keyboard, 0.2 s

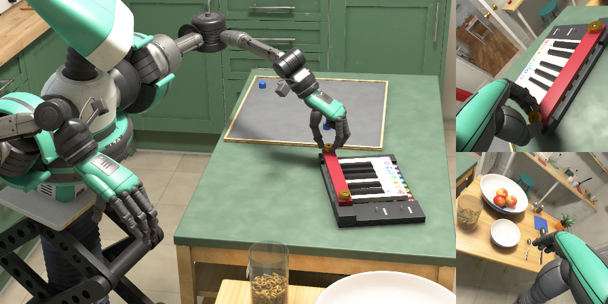R -207 696 1097, 1 100 0, 89 -1 -45, 96, tips 15 -12 123, 21 106 124, 4 106 125, -13 107 122, -28 104 102. L 209 848 1661, 0 100 1, -92 0 40, 16, tips 16 -31 124, 24 -62 125, 6 -64 125, -10 -41 57, -21 -41 52. Base. Camera 915, -2 46 89, 100 4 0

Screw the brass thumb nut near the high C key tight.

L> e16 x15 thumb 0 1 0 ring 0 -1 -1
